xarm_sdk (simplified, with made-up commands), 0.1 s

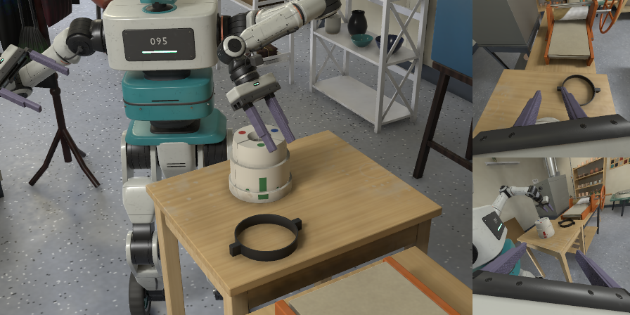R 294 -285 259, 28 90 -34, 82 -41 -41, 128. L 524 334 202, 47 45 -76, 69 -73 -1, 52. Base. Camera 1978 292 998, -87 -4 -50, -2 100 -4
right.set_servo_cartesian([293.8, -285.4, 259.4, -129.8, -57.7, 18.0])
right.set_gripper_position(850)
left.set_servo_cartesian([523.6, 333.7, 202.1, -179.4, -40.4, 43.0])
left.set_gripper_position(344)
base.move(0.0, 0.0, 0.0)

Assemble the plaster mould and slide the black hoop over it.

right.set_servo_cartesian([293.8, -285.3, 259.5, -129.9, -57.7, 18.0])
left.set_servo_cartesian([533.9, 339.8, 199.1, -179.9, -40.1, 34.3])
base.move(0.1, 0.0, 0.0)
